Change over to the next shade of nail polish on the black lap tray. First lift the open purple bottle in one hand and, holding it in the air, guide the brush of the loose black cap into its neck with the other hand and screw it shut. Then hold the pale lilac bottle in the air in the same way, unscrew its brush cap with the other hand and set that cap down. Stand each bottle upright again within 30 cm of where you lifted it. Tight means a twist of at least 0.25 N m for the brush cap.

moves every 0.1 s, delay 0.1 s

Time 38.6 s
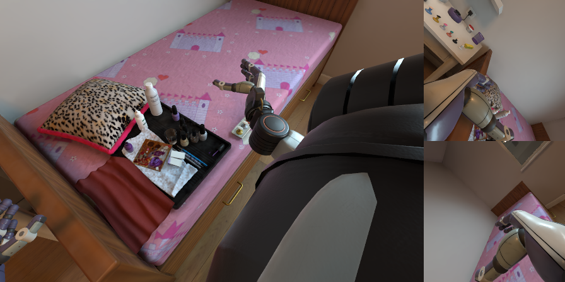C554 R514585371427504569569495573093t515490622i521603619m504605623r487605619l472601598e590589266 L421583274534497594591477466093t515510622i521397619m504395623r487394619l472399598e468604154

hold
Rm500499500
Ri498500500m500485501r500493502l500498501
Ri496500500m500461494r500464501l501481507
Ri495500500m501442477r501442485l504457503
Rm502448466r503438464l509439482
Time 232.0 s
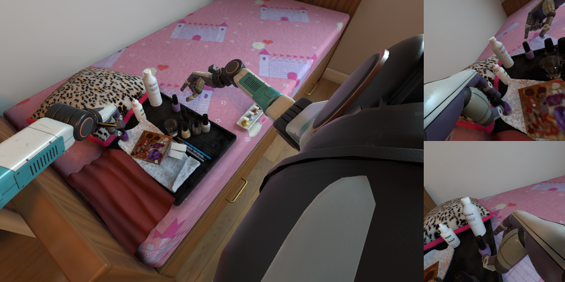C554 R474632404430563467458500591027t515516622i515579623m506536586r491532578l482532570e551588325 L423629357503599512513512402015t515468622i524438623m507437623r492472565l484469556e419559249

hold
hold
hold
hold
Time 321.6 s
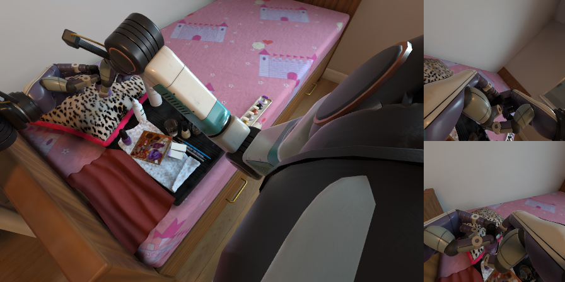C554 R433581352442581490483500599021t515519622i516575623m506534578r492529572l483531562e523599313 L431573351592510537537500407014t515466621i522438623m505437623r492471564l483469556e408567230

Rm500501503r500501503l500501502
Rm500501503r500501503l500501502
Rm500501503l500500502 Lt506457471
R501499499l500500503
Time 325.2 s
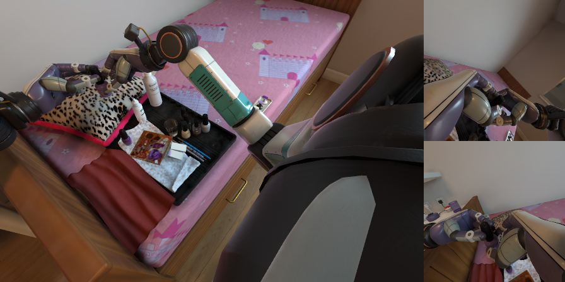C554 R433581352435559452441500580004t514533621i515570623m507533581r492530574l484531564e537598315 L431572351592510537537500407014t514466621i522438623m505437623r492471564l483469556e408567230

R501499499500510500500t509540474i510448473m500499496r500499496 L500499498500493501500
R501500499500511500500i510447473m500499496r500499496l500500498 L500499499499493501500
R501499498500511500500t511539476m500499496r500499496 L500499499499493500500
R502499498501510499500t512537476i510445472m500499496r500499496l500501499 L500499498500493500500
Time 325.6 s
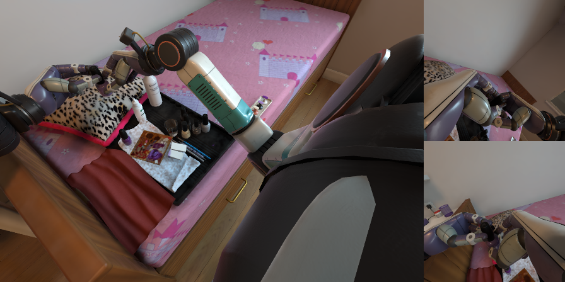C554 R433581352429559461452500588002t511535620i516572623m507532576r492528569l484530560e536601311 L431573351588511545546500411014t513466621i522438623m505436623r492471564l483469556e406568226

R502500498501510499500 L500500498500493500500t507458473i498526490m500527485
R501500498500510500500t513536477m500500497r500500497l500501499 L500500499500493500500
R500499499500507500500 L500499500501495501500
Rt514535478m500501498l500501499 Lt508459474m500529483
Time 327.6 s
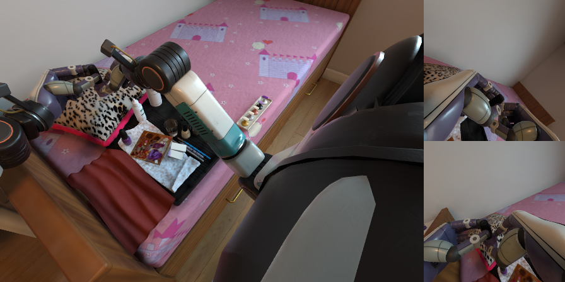C554 R434581351421560486482499598001t514536619i515572623m507532570r492528564l483531556e530606300 L431572351577512563563500423013t514464620i524436623m505435624r492471564l483469556e400561221

Rt502500500i500501500r500500499
Rt502499500r500500499 L502500500500500500500t508459475i496526490m500528483
Rt502498500i500503500 Lt509456473i496524491m500526485
Rt502491500i500507500m500500504r500500503l500499504
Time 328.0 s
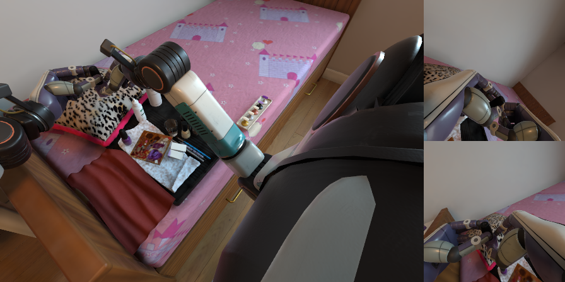C554 R434581351421560486482500598005t514534620i514575623m507532570r492528564l483531557e530606299 L431573351577512563564500423014t513468622i523440622m505438622r492471564l483469556e400561221

Rt502485501i500508500m500501507r500499505l500500504
Rt501485502i500505500m500502512r499502508l500500506
Rt500492502i501500500m500501508r499501506l500501509 Lt509454471i496522491
Rm500503509
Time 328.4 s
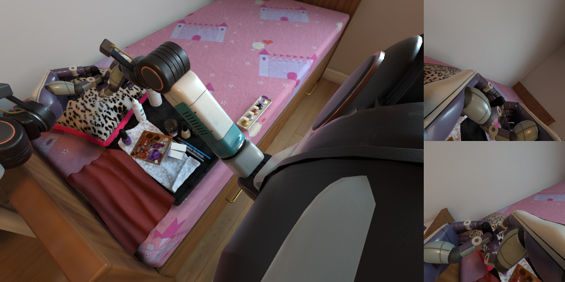C554 R433581351421560486482500598022t516521621i514582623m507533577r492528569l483531561e530606299 L431573351577512563564500423014t513468622i524441622m505438622r492471564l483469556e400561221

Ri500497500r500501503l499501505
Rt500501500i500497500m500501503r500501503
R500500500m499501502l500501502
R501500500i500497500r500501502l500501502
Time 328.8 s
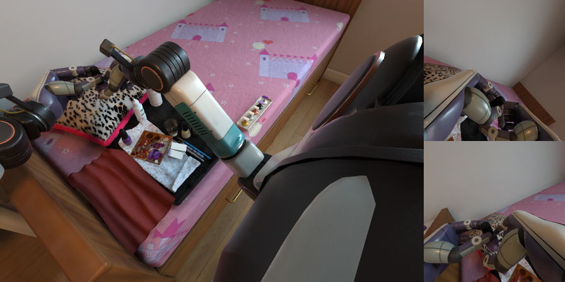C554 R433581351421560486482500598024t515518622i515580623m507536585r492530575l482532567e530606299 L431572351577512563564500423014t513468622i523441622m505438622r492471564l483469556e400561221

Ri500497500l500500503
Rl500500502
R501500501500499500500
R508501503498494504500 L500499500500503500500
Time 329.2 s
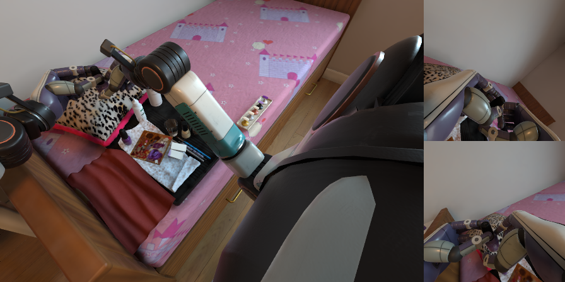C554 R434581351421560486482500598022t515519622i515576623m506536586r492531578l482532570e530606299 L431573351577512563563500423014t513468622i523441622m505438622r492471564l483469556e400561222

R515503504495489507500 L500499500500505500500
R514503506494488509500m500500501e528495509 L500499500500505500500
R508502507494488510500 L499499500500505500500
R503502507494488509500 L498499500500506500500
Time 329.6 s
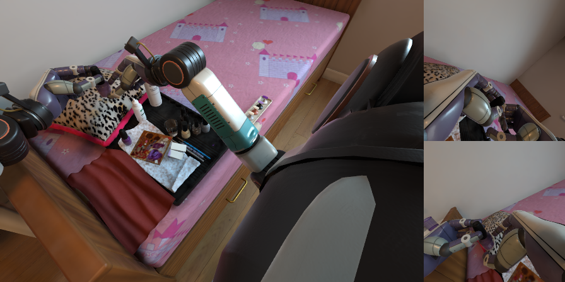C554 R438582352419552472469503595022t515519622i515576623m506536586r492531578l482532570e539605302 L431572351580512558559500419014t513468622i523441622m505438622r492471564l483469556e402564222

R501501507495488509500 L499500500500506500500t510454471m500524486
R500501507495487510500 L500499501500506500500
R500502508494487510500 L500499501500506500500
R500502508494488509500 L500499501500505500500
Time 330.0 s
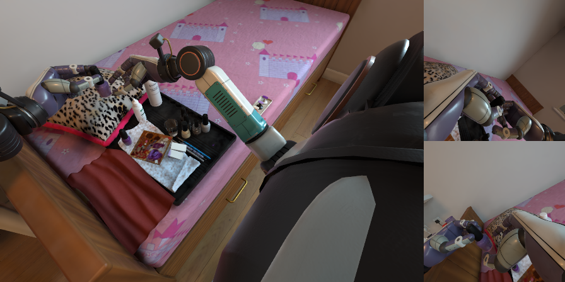C554 R439583355420537453451505587022t515519622i515576623m506536587r492531578l482532570e544602307 L431572351585512551551500414014t514468622i523440622m505438622r492471564l483469556e405567224

R500502507494488509500 L499499500500505500500
R499501506494488509500 L499499500500506500500
R499501506494489508500 L500499501500506500500
R500500504497493505500
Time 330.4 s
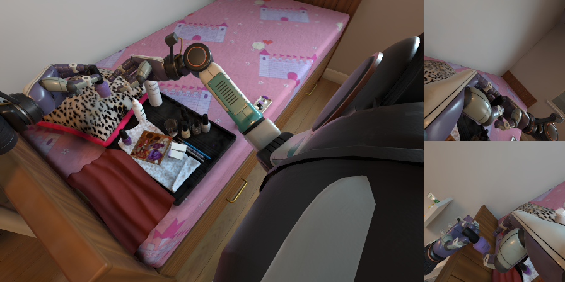C554 R439583357427521435435505576022t515519622i515576623m506536587r492531578l482532570e541600311 L430572351589512543544500410014t515468622i523440622m505439622r492471564l483469556e407568227

hold
hold
R500500499500500500500
hold
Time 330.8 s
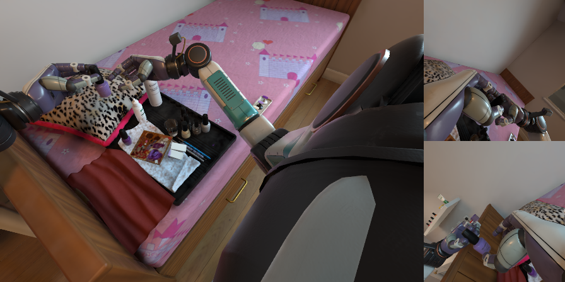C554 R439583358430516430430504571022t515519622i515576623m506536587r492531578l482532570e538600313 L431572351591512541541500409014t515468622i523440622m505439622r492471564l483469556e407568228

hold
Rt500497501i500504500m500502504
Rt499488502i503513499m499512519 Lt507455470i496525490m500523487
Rt500478502i506522498m498539534
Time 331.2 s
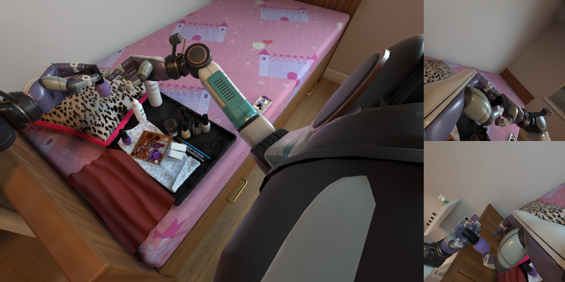C554 R439583358430515430430504571023t515519622i515577623m506536588r492531578l482532570e538600312 L431572351591512541541500409014t515468622i523440622m505439622r492471564l483469556e407568228

Rt500475499i505523496m498560531
Rt500481498i506516496m501550517
Rt500490498m502533503
Rm502516499
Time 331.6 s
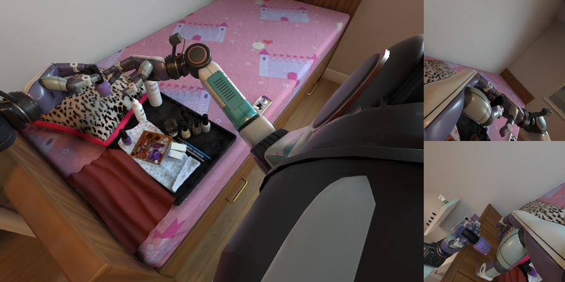C554 R439583358430516430430504571087t515494623i521601620m504589624r492531578l482532570e538600312 L431572351591512541541500409014t515468622i524440622m506439622r492471564l483469556e407568228

Ri501500500
L501499499
hold
hold
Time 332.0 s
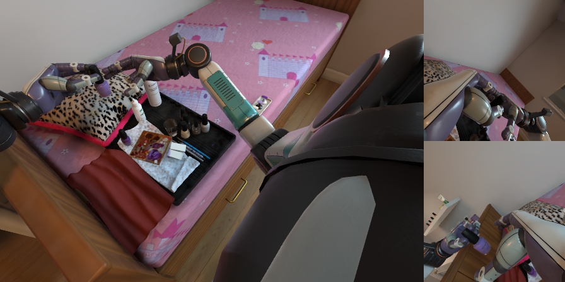C554 R439583358430516430430504571093t515490622i524603619m506605623r492531578l482532570e538600313 L431572351591512541541500409014t515468622i524440622m506439622r492471564l483469556e407568228

R499499498t500504500i500497501m500496500
R498498497499500500500t500507500i500494502m500493500
R498497496t500510500i500491502m500490500
R499498496t500511500i500490502m500489500 L500499500
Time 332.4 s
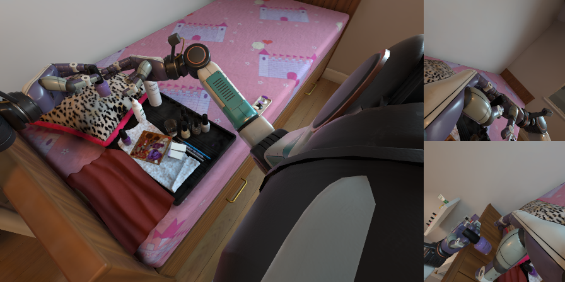C554 R438583357430515430430504571093t515493622i524601620m506602623r492531578l482532570e538600312 L430572351590512541541500409014t515468622i524440622m506439622r492471564l483469556e407568228

R500498497t500511500i500491502m500489500 L501499500
R499498497t500511500i500492501m500489500
R499498497t500510500i500491501m500489500
R498498496499500500500t500508500i500490500m500488500
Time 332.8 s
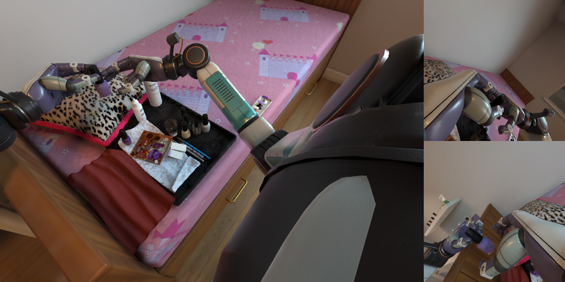C554 R437582356430515430430504571068t515506622i524589623m506588623r492531578l482532570e538600312 L431572351590512541541500409014t515468622i524440622m506439622r492471564l483469556e407568228

R498499496t500506500i500494500m500493500
R498499496t500505500i500495500m500495500
R498499497t500506500i500494500m500497500
R498499497t500499499i500496500m500496499
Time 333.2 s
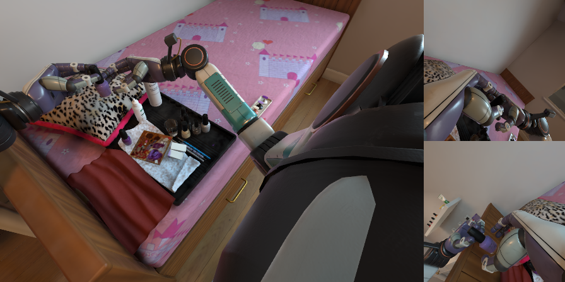C554 R437582355430514430430505571049t515515622i524580623m506578623r492531578l482532570e538601311 L431572351591512541541500409014t515468622i524440622m506439622r492471564l483469556e407568228

R497499497t501516496i499488499m500488497r500499497l501500498
R497500496t500498500i500499500m500499500r499500500l500500501 Lm499522488
R498500497t500499501
R498500497t499496502
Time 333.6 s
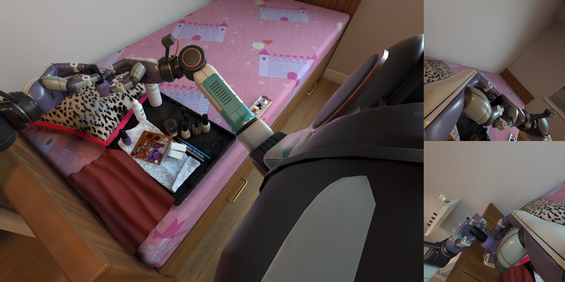C554 R435582353430514430430505571031t516524620i523571623m506569621r492531577l482532569e537601311 L431572351591512541541500409014t515468622i524440622m506439622r492471564l483469556e408568228

R497500497
R497500497
R498500497
R498500497
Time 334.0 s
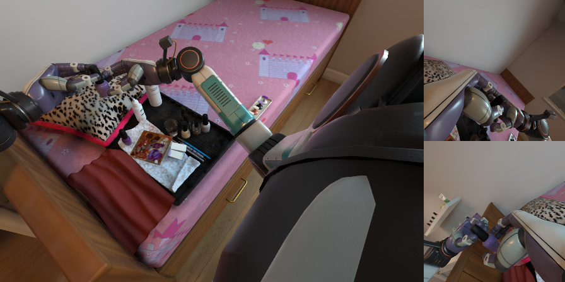C554 R434582352430514430430505571040t515520622i524575623m506574623r491531578l481532571e537601310 L431572351591512541541500409014t515468622i524440622m505439622r492471564l483469556e408568228

hold
R499499499
R500499499
hold
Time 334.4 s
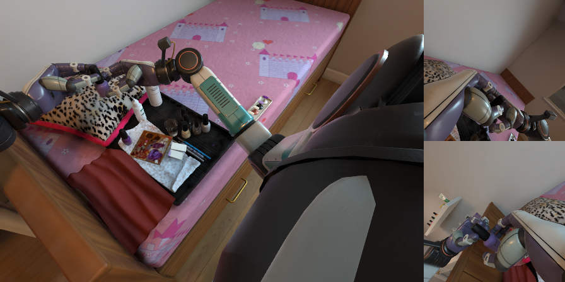C554 R433582351430514430430505571040t515520622i524575623m506574623r491531578l481532571e537601310 L431572351591512541541500409014t515468622i524440622m505439622r492471564l483469556e408568228

R500500500 L500500500
R501499500
hold
R501500500t500506499i500497500m500497500 L500499501
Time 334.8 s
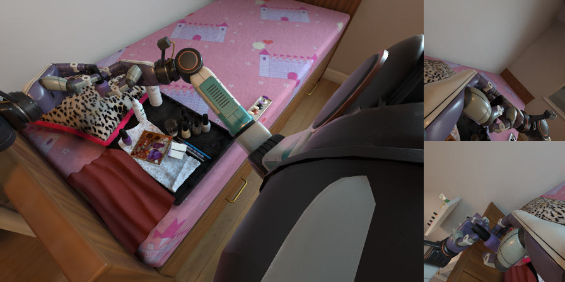C554 R433582351430514430430505571040t515520622i524575623m506574623r491531578l481532571e537602310 L431572351591512541541500409014t515468622i524440622m505439622r492471564l483469556e408568228

R500500500t500507499i500496500m500495500
Rt500506500i500495500
Rt500504500i500496500m500501500 L500499499
Rt500503500i499500500 Lt506455470
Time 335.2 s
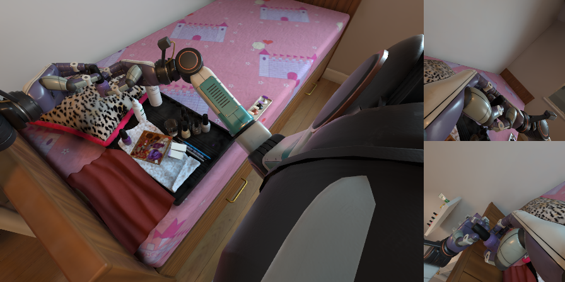C554 R433582352430514430430505571031t515526622i524572623m506572623r491531578l481532571e537601310 L431572351591512541541500409014t516468622i524439622m505439622r492471564l483469556e408568229

Rt500504500i500501500
hold
Rt500504500
Rt500504500
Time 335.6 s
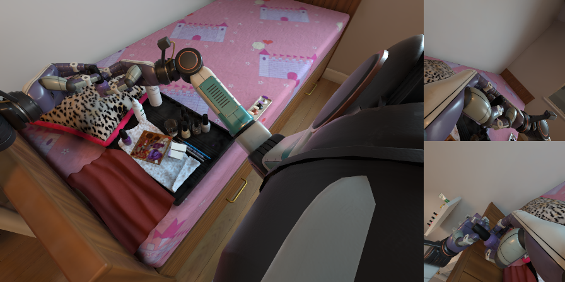C554 R433582351430514430430505571029t515530622i524573623m506574623r491531578l481532571e537601310 L431572351591512541541500409014t515468622i524439622m505438622r492471564l483469556e408568228

Rt500499500
Rt502517493i499489498m500490497r500500498l501500499
Rt505534482i498479495m500480493r501499496l502499496
Rt507544471i497472492m499474489
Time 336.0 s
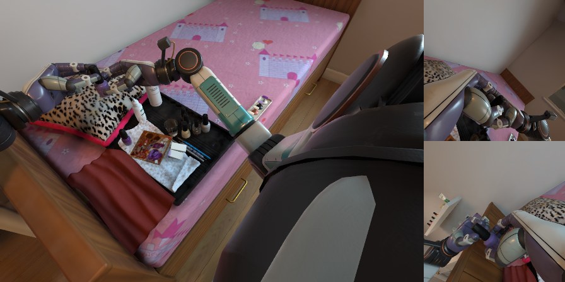C554 R433582351430514430430505571026t515532622i524572623m506573623r491531578l481532570e537602310 L430572351591512541541500409014t515468622i524439622m505438622r492471564l483469556e408568228

Rr500499496l502500496
Rt507542472i496473492r500499496l502500496
Rr500499496l502500496
Rr500499496l501499496
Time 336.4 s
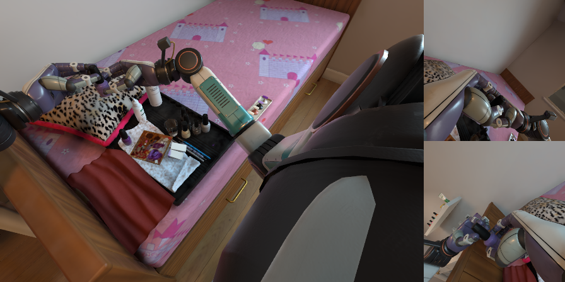C554 R433582351430514430430505571022t515534621i524571623m505571622r492530574l483531565e537602310 L430572351591512541541500409014t515467622i524439622m505438622r492471564l483469556e408568228

Rr500499496l501499496
hold
Rr500499496l500500497
hold
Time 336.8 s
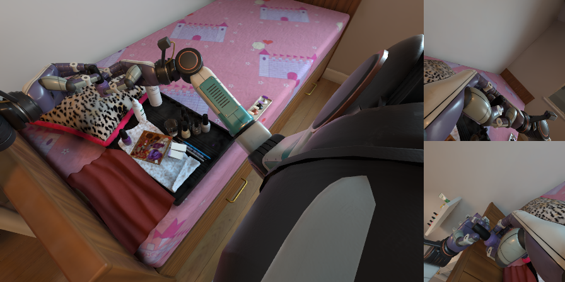C554 R433582351430514430430505571022t514534621i523571623m505571622r492529569l484530560e537602310 L430572351591512541541500409014t515467622i524439623m505438622r492471564l483469556e408568228

Rr500500496
Rr500500496l500501499
hold
hold
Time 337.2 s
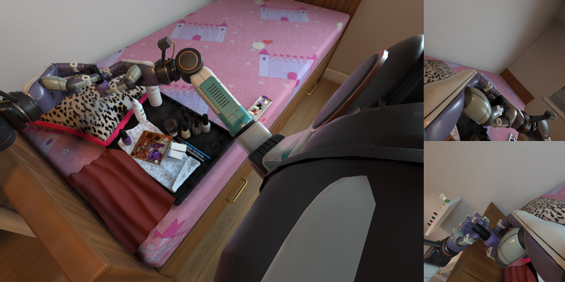C554 R433582351430514430430505571022t514534621i523571623m505571622r492528566l483530558e537602310 L430572351591512541541500409014t515467622i524439623m505438622r492471564l483469556e408568228

R500499499500504500500 L501499499500497500500e496497496
R501499499500509500500 L501499498500495501500
R502499498500510500500 L501499498500494501500
R501500498500510499500 L501500499500493500500t506456471i495527489
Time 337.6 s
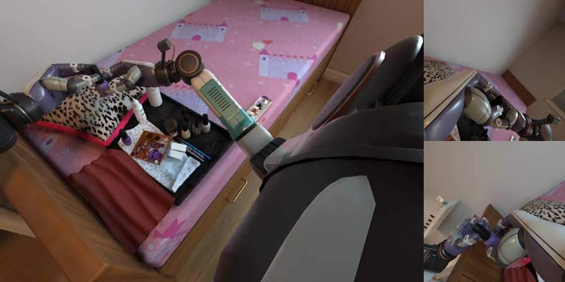C554 R433582351426514435435505576022t514534621i523571623m505572622r492528565l483531557e538603307 L431572351589512544544500410014t515467622i524439623m505437623r492471564l483469556e406567227

R501500499500510499500 L500500499500493500500
R501499498500510500500 L500499498500493500500
R501499498501510500500t509540474i497471491m500474488r500501498l501500500 L500499499500493500500
R501499498501509500500 L500499499500493501500t507458473m500526486
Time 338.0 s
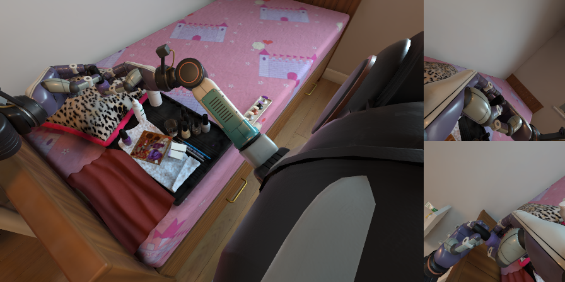C554 R433582351417515446446505584022t513535620i523572623m505573623r492528565l483531557e540605302 L431572351584513552553499415014t514466621i525438623m505436623r492471564l483469556e404566224

R501499498500506500500
Lt507460475i494530488m499527485
hold
hold
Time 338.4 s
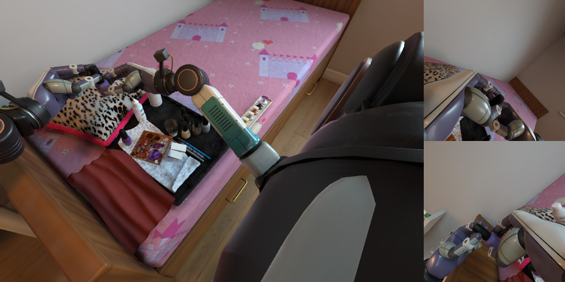C554 R433582351413516453453504588022t513535620i522572623m505573623r492529564l483531556e540607298 L431572350582513556557499418013t514464620i525437623m506435624r492471564l483469556e402563222

R500500498500504500500 L498499500501496500500
R500500498500507500500 L499499500501494500500
R501500497500508499500 L499499500501494500500
R502500497500508499500 L500498500500494501500
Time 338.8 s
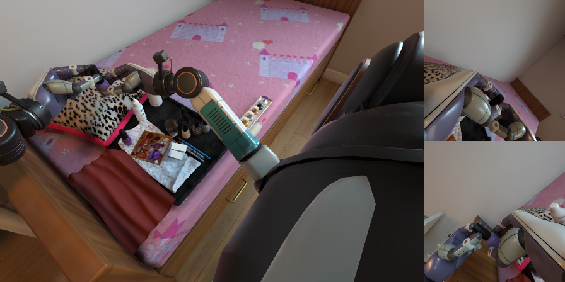C554 R433582351411516457458504590022t513535620i522572623m505573623r492529564l483531556e540607295 L431572350580513559560499420013t514464620i524437623m508435624r492471564l483469556e401562222

R501500498500508500500 L499499500500494501500
R499500498500507500500e498504488 L498499500501494500500t508461476m496527484
R499500498500505500500 L497499500
hold
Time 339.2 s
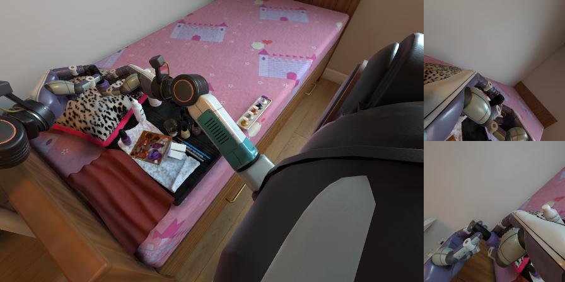C554 R433582351407517467467504594022t513535620i522572623m505573623r492529564l483531556e538609290 L431572350575513564565499424013t514464620i524437623m508435624r492471564l483469556e398556222

L498499501500498501500
L499499501
R502500500 L500499501
hold
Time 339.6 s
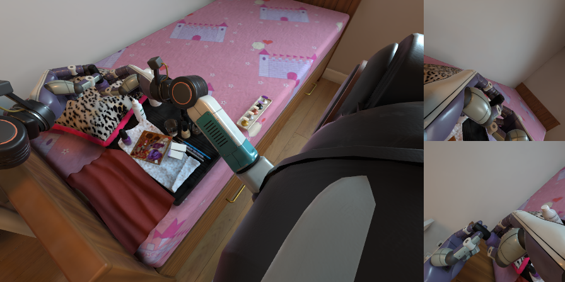C554 R433582351407517469469504595022t514535620i522572623m505573623r492529564l483531556e538609289 L431572350574514565566499425013t514465620i524437623m508436624r492471564l483469556e397554222

R501500499500504500500e499502493 L500498500501496500500
R501500498500508499500t509539475m500473488e497503486 L500498500501493500500
R501500497500509499500e494504483 L500498499500492501500
R501500498500509500500e493504482 L501499499500491501500
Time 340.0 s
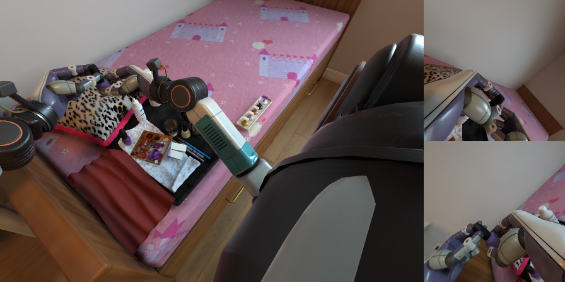C554 R433582351405517474474504597022t514535621i522572623m505572623r492529564l483531556e538610287 L431572351571513569570499428014t515465621i524437623m508436623r492471564l483469556e397551223

R500501499500509500500e492503482 L501500499500491501500t508458474
R500500498500508500500 L501500499500493500500t508457473m497524487
R501499499500505500500e494502489 L501499499500496500500
Rt506541474i499472491m500476489e499501498
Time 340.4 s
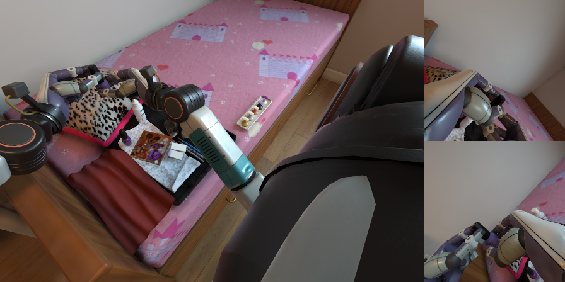C554 R433582350402517487487503599022t516534621i522571623m505571622r492529564l483531556e534611279 L431572351562514577578499438014t516467622i524439623m507438622r492471564l483469556e396544225

hold
R500500500 Lt507456472i495527489
Rt504533483i498479495m499482493 L500500499
Rt501512496i499493499m499494498r500500499e502500503
